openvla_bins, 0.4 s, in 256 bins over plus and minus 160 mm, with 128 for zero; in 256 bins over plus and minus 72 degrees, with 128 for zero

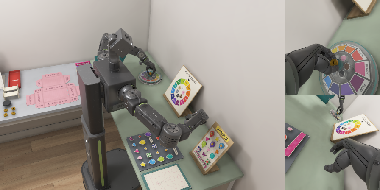R 293 193 1594, -5 77 63, -12 -64 76, 45, tips 12 11 105, 20 68 105, 5 68 105, -8 34 55, -18 33 50. L 67 -187 2147, -7 76 64, -100 -8 -1, 18, tips 14 -25 104, 20 -54 105, 5 -55 104, -8 -35 47, -18 -35 43. Base. Camera 1265, 5 -77 -64

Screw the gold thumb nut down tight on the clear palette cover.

128 128 128 128 128 128 141 128 128 128 128 128 128 128 128 128 128 128 128 128 128 128 129 128 127 124 181 173 5 128 121 125 128 131 127 128 131 127 128 128 128 128 128 128 128 128 128
